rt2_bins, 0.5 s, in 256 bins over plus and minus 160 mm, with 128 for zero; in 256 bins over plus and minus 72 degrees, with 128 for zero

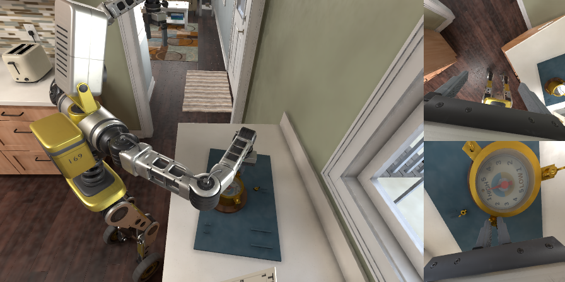R 400 -459 98, 0 0 -100, -55 84 0, 13. L 487 154 465, 0 0 -100, 0 -100 0, 110. Base. Camera -151 -737 846, 56 45 -69, 67 -74 6

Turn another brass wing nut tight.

0 128 127 128 128 128 209 153 128 128 128 128 128 128 0 128 128 128
